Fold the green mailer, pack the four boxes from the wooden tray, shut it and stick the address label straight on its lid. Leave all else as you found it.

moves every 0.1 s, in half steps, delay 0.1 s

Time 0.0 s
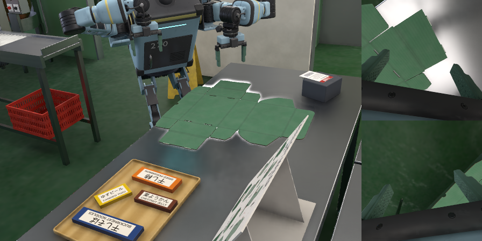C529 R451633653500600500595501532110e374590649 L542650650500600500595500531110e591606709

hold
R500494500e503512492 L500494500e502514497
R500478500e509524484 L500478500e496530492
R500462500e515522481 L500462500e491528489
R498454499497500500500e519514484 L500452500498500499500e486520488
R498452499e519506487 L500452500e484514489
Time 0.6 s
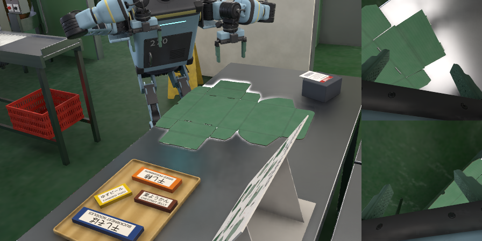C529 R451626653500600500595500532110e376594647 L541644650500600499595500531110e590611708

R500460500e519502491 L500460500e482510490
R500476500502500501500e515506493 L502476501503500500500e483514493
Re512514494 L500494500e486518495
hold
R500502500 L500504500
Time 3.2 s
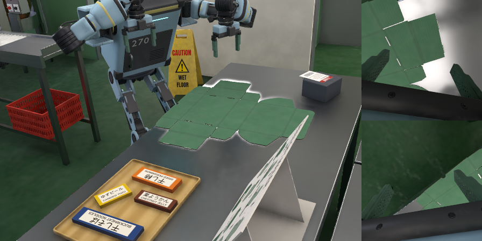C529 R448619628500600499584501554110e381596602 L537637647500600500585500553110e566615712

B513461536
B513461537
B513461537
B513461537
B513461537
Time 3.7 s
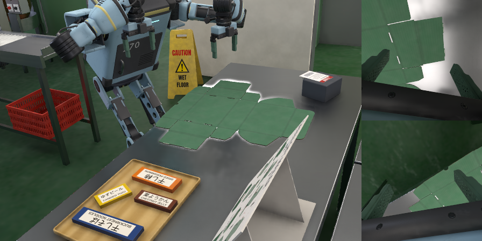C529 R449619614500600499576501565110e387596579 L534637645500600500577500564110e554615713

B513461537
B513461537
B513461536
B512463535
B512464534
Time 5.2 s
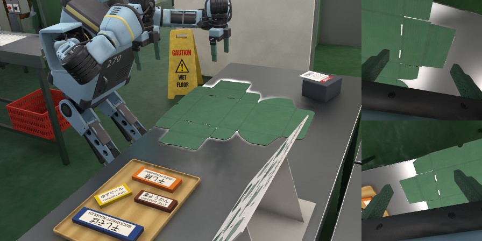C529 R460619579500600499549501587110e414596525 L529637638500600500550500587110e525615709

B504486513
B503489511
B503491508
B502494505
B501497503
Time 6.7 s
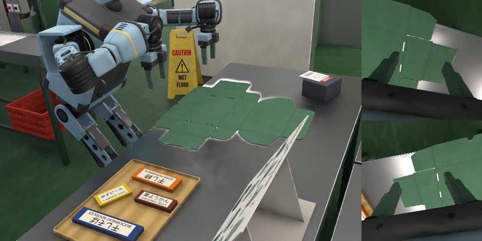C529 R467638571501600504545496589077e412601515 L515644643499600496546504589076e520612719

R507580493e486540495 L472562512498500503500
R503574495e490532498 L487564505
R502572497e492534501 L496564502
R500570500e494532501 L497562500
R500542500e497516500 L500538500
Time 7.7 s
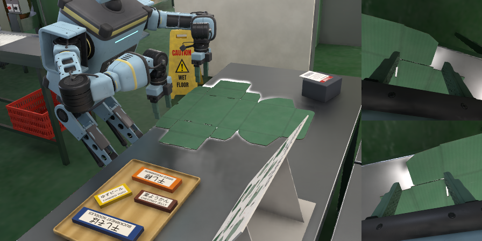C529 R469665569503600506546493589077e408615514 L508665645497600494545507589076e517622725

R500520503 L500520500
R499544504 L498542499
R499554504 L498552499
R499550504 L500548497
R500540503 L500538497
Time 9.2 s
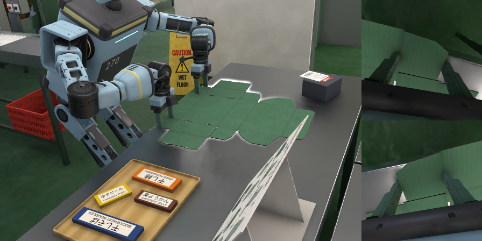C529 R470678572502600504546495589076e412622516 L507677643498600496546505589076e516628722

R504464508e507476497 L494464491
R507456515 L490456486
R511452522 L489452478
R513458524 L487458476e509478477
R498486499 L500484500
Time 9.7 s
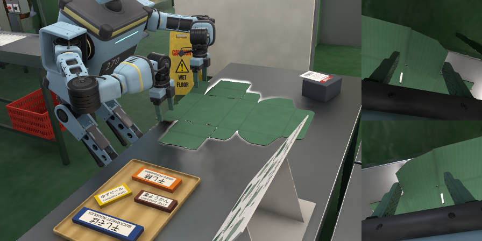C529 R471669574503600505546494589076e414617516 L506668641498600495546505589077e517625720

R485516470 L514516529
R483538469 L516540533
R490546483 L509546519
R496544495 L504542505
R503532502 L500530497
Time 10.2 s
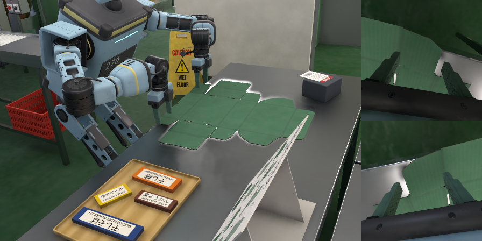C529 R469673570503600506546493589075e409619515 L508673645497600494546507589075e516626725

R509516511 L494516488
R509504516 L490504483
R505492513 L493494485
R504482508 L496484492
R506472512 L494472488
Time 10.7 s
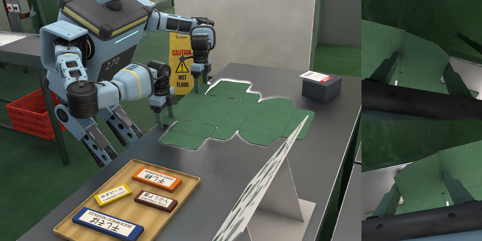C529 R470677573503600506546493589075e411621516 L507676642497600494546507589076e516628722

R509464519 L491462481
R513458526 L488456472
R518458534503500500485 L482458466499500502485e512480462
R519464535e535478512 L481464465
R519472533501500498477e534480514 L484472467499500502474
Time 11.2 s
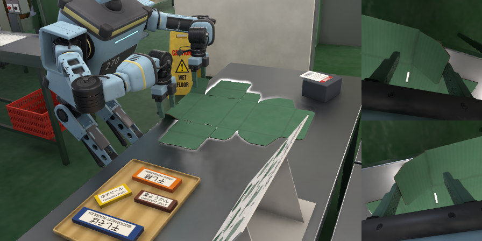C529 R473667578503600506546493589067e417618518 L504666637497600494546506589071e518624716

R517480531e533492518 L486480468
R515488530503500500483e527500517 L486488468497500500482
R515498528509500497500 L485500472491500503500
R515508528516500491500 L485508472483500507500
R515516530521500488500 L485516470478500511500
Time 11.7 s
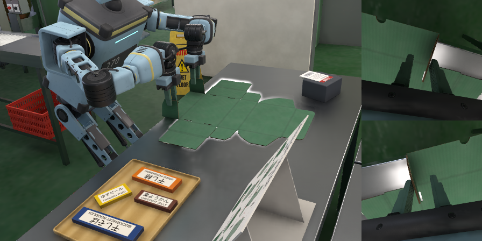C529 R477663586504600509546490588030e424616521 L500662629495600491546510589030e519623708

R519524533525500486500 L484524467476500513500
R517534529525500486500 L485532470476500513500
R513540524524500487500 L487538476475500512500
R509540519522500489500 L490540483478500511500
R506536512517500490500 L494538488481500509500
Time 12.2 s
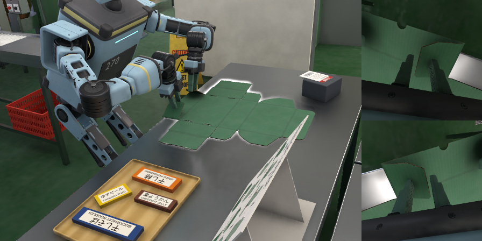C529 R481670594515594530543466584030e419625520 L496669621485594470543533584029e516632713

R504522505509500494500 L497524493
R500506500501500498500 L500506500498500499500
R496490495486500495500 L501490506504500483500
R492470487469502488500 L505470513507498469500
R486458475460504487500 L513458526510496461500
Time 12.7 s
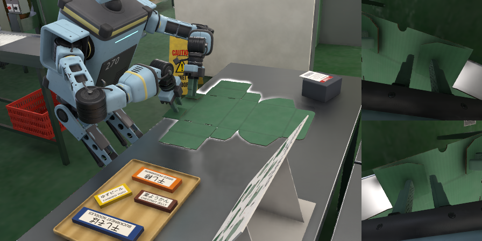C529 R482674595521592533541461582030e416628520 L495672620486592464544539581029e514635716

R479462463458504487500e517454497 L518462537514494459500
R474476453458506487500e508460496 L526476547515492457500
R473486447458510487481 L527486553514492459481
R473486454461510485500 L523484548510492461500e507474505
R478480468467508484500 L515480535505492465500e506476495
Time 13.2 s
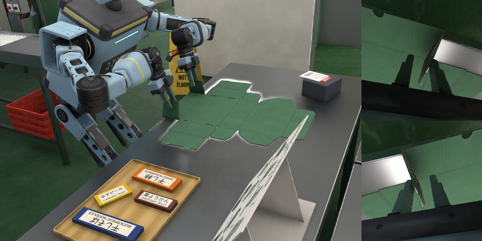C529 R476666584534594495542489590024e419618519 L501665631524594475549511587023e518627715

R488486482480506491500 L506486519503494478500
L503494507
R500500500
R500500500500500500500 L500500500
hold
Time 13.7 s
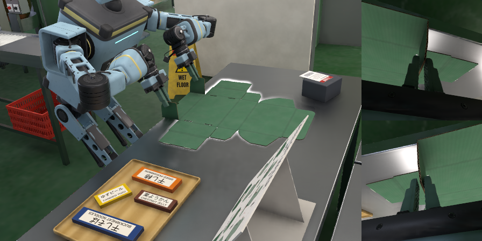C529 R473663580540589479546500589011e421616519 L503662635540589479546500589011e518623714

R500500500500500500489 L500500500500500500489
hold
hold
hold
hold
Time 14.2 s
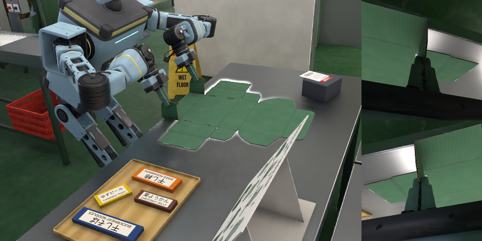C529 R473663580541589480545499589002e421616519 L502662635540589478546501589003e518623714

R505498493502502511500 L507500500507500507500
R512494489508502523500 L514494498515500520500
R518492488513502531500 L521494495519500528500
R519494487514502532500 L522494493518500530500
R519494487514502532500 L522496493518500530500
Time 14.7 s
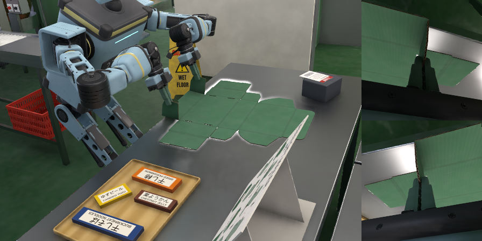C529 R476661579529595486546499589002e421615519 L505660634528595484546501589002e519622713

R519496487514500532500 L523496492520500531500
R521498488515500535500 L523498492520500531500
R522500486515500535500e527496517 L523500492520500531500
R521502488514500532500e527496517 L523502492518502530500e503484468
R519504487515500530500e529500518 L523504492518502530500e505474469
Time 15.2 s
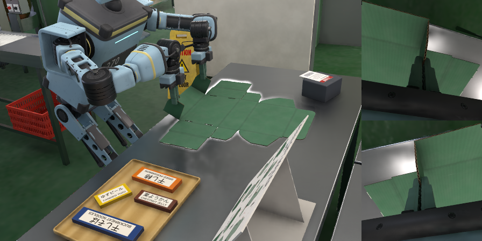C529 R481660577500600501546499589002e425614522 L510659631499600499546501589002e520620707

R519506487514500532500 L522506493518502530500e504474463
R521508488514500532500 L523508492518500530500e501476460
R521512488514500532500e537502528 L523510492518500530500e498478457
R521514488514498532500e537494531 L523512492517502529500e497482449
R524520487508498520500e532486527 L527518489512502518500e496482456
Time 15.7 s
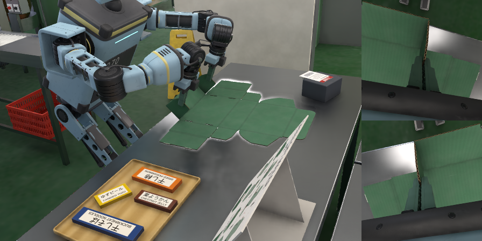C529 R487660574471594516547499588002e434614528 L516659628470594514545501589002e520614697

R527526482503500507500e523484519 L531524487e497482466
R530534482e517494514 L534532487e496492478
R530542482 L534538487501502496500
R527548482 L532544488
R520548485497498498517 L526544491501502496517
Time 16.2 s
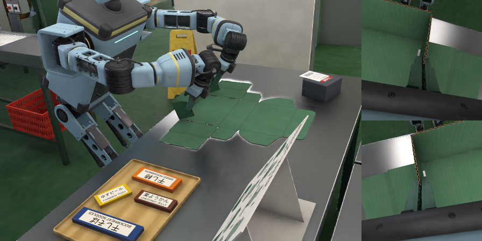C529 R494665570462590521547499588003e441612534 L523664624461590519545501589003e519611687

R511538491 L517536497
L507522500
R503500500500498497500
R500498497500498497511 L500498500498502499511
R492496477497500493500 L516498519497500493500
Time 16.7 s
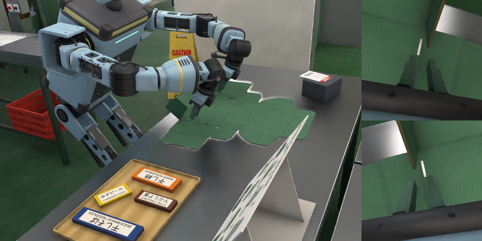C529 R497672569462590520546500589020e443615536 L526670623462591520546500589020e518614684

R482492446493500485513 L537496545493500485513
R474492428489500480500 L546494564488500479500
R472494425489500478515e431482442 L546496566486500478515e512482594
R471500426489500473500e421484442 L545502568484500477500
R468506427490502469517e408490443 L544508567480500476517
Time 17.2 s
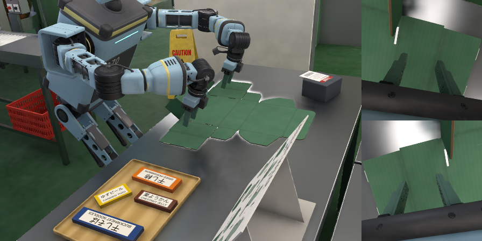C529 R492670555475596513546500589058e431612525 L535669635475596512546501589058e521611701

R465512427491502467500 L541510567478498475500
R467514428493502468500 L539512566478498475500
R478510451493500478500 L528510547485500482500
R492504480497500491500 L512504518493500493500
L503502502
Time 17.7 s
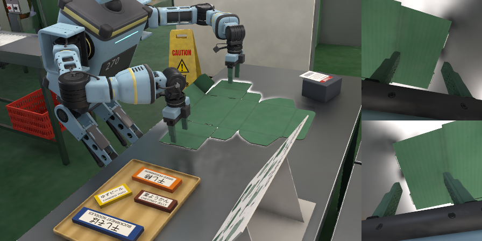C529 R484672536502600506546493588075e408611513 L545672652496600494546507588075e518611726

hold
hold
hold
R504520498 L501520498
R507538497 L503538495
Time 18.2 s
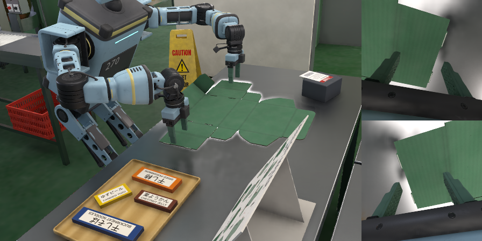C529 R484673536503600506546493588075e407612513 L546672652497600494546507588075e518611727

R506534499 L502534494
R505514503 L499514494
R506506509 L495508489
R510506517 L493508483
R509504516 L491506481
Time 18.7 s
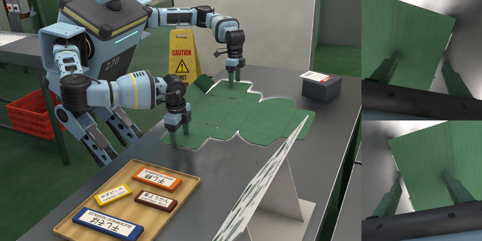C529 R486678536503600505546494588076e409614514 L546677651498600495546506589077e518614725

R505500511 L494502488
R503488507 L496488492
R504472505 L496472495
R506458509 L494460491
R507454515e507476500 L491456484e502476497
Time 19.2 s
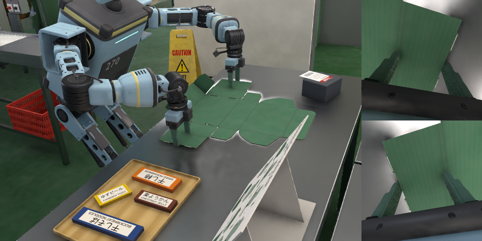C529 R487676538503600505546494588076e410613514 L545674649497600495546506589076e518613724

R510456521 L490456479
R510462524 L488460475
R509476516 L491476484
R502488501 L500488497
R498494479 L515494513
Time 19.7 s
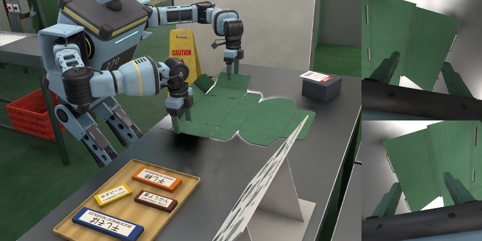C529 R488666541503600505546494588076e412609514 L544665646497600495546506589076e519608722

R495498462 L526498526
R486528471 L517526529
R482558490 L501558520
R489562502 L493562507
R499548504 L494548498
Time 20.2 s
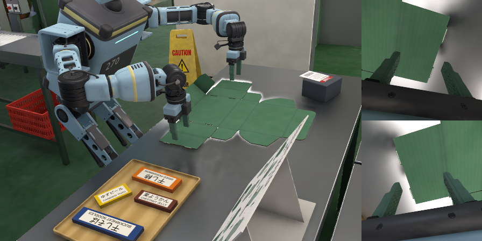C529 R486671535503600506546493589075e408611513 L547670651497600494546507588075e518611726

R506526512 L492526490
R507508515e512498504 L493508485e502498490
R508490513 L493492485e504490488
R508480510 L494480488
R509470516 L491468484
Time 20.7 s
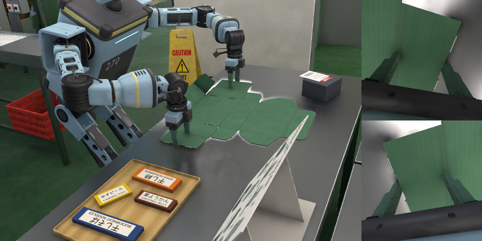C529 R486677538503600506546493588076e410613514 L545676649497600494546507589076e518613724

R511462522 L489462478
R516458533 L484458467
R522460542504498498484 L478458458497500500484
R524468549504498498500 L476466451
R524480549504498498500 L473480447495502504469
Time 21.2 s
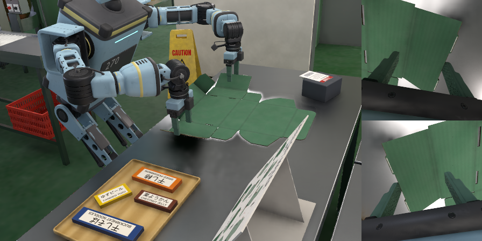C529 R488666541502600503547496588079e413609515 L543665646499600498545503589073e519609721

R519490533499500502479 L483492461499502502500
R514494525499500502460 L487496474501500498471
R507498515496500502471 L494500488502500497500
R498502499493500503474 L500502503504500498480
R493502485 L505502513504500498500e500490503
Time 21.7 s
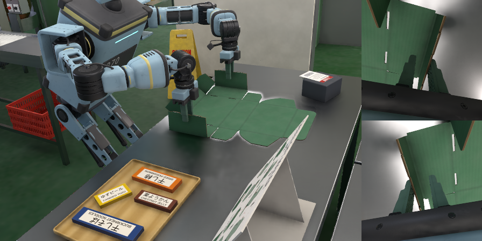C529 R493663550501600502546498589021e420608518 L539662637499600498546502589021e521608713

R489502480 L509500519
R492500487 L507498515
hold
hold
R500500500500500500493 L500502500500500500493
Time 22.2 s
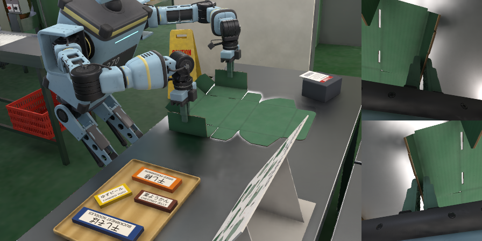C529 R491663547500600500546500589007e418608517 L541662640500600500546500589007e520606715

hold
hold
L502500501
hold
hold
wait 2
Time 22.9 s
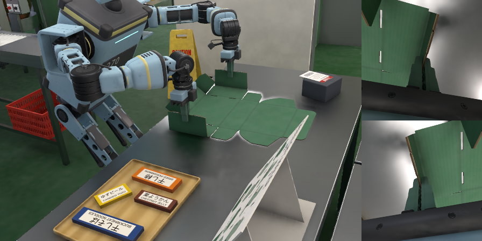C529 R491663547500600500546499589002e418608517 L540662640500600499546500589002e520607716

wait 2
R502480504e508482503 L500480497
R506458509 L497458491
R511444520 L492444480
R517446529 L485446470
R521450539 L480450459
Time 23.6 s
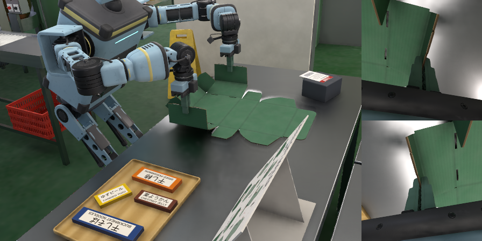C529 R492654549500600499546501589002e420604518 L540654638501600501546499589002e521603714

R523456543 L478456455
R524466549 L474466450
R526476550 L474476450e499482460
R524486546 L476486454
R521496539504500498510 L481496460496500502510
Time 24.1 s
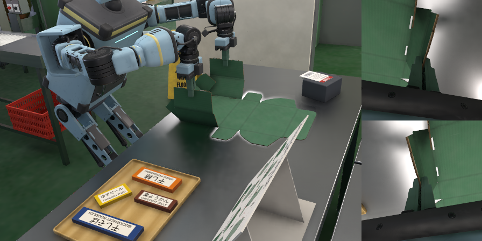C529 R498644560499600498546502589002e429598524 L534643627501600502546498589002e521598703

R514502525504500498508 L488502475496500502508
L495504489
hold
hold
hold
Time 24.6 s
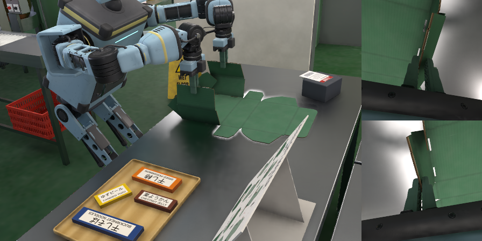C529 R500644564500600500546500589010e432598526 L532643623500600500546499589011e520597699

R498500499500500500508 L500500500499500502507
R494500491 L504500508
R491500481500500500515 L509500519500500500519
R485496470503500500500 L515498530
R480494462504500498514 L522494538496500502515
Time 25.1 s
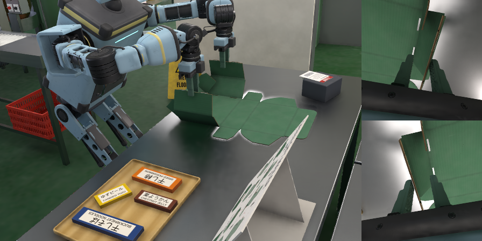C529 R499644562500600500546500589030e431598525 L533643626500600500546500589030e521597701

R481492450504500498500e461494475 L531492543
R495492445504500498514 L541492536496500502514
R539494451504500498500 L561496496496500502500
R581500464504498498513 L578502455496500502513e500494434
R597508470503500500500 L581508440
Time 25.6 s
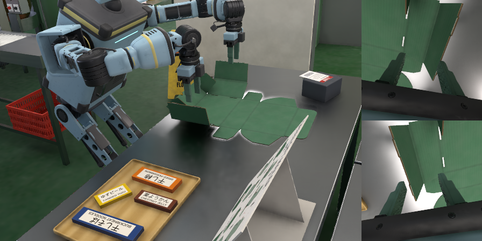C529 R502642549502600504546495589064e425598521 L545641630498600496546505589064e521598707

R591510471503500500504 L577508442497500500504
R575528477 L560530452
R552558485501500498500 L541560465
R530582492 L524582480498498499500
R513592495e505540506 L510590490
